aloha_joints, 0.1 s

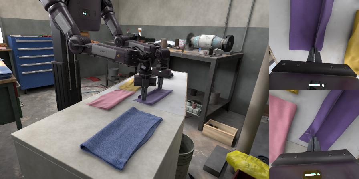R joints 33 -2 -9 54 -38 -85 -73, 584 -114 819, 0 0 -100, 87 50 0, 2. L joints 32 -4 -9 54 -21 -86 -59, 594 115 818, 0 0 -100, -100 0 0, 3. Torso joints 816. Base. Camera 906 -868 1160, -42 84 -34, 89 46 4
[0.563, -0.069, -0.162, 0.939, -0.369, -1.496, -1.030, 0.03, 0.572, -0.037, -0.159, 0.935, -0.671, -1.481, -1.270, 0.01, 0.816, 0.000, 0.000, 0.000]

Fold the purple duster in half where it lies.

[0.563, -0.068, -0.164, 0.938, -0.368, -1.495, -1.029, 0.25, 0.573, -0.037, -0.162, 0.932, -0.670, -1.480, -1.270, 0.28, 0.816, 0.000, 0.000, 0.000]
